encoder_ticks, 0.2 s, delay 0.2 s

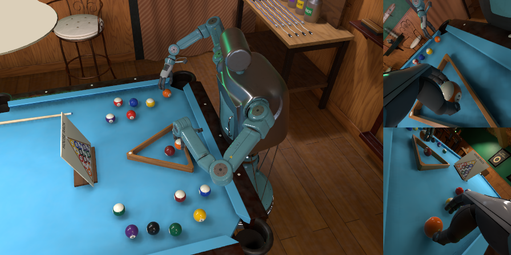R joints 67 108 -81 112 127 -38 -59, 364 -465 845, 0 1 -100, 77 64 1, 63, tips 15 7 124, 21 86 126, 4 86 126. L joints 72 36 -68 118 76 -73 -11, 412 54 857, 0 9 -100, -7 99 9, 51, tips 15 -13 124, 21 -80 125, 4 -79 125. Torso joints 223. Base. Camera 684 1186 2063, -20 -70 -68, -96 27 1
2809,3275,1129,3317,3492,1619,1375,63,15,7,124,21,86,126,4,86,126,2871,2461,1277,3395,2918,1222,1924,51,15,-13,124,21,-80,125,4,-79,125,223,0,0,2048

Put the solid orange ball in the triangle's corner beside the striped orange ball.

2804,3266,1117,3307,3492,1628,1364,64,15,7,124,21,86,126,4,86,126,2859,2459,1271,3395,2904,1231,1926,36,16,-26,123,21,-71,124,4,-74,124,223,0,0,2048
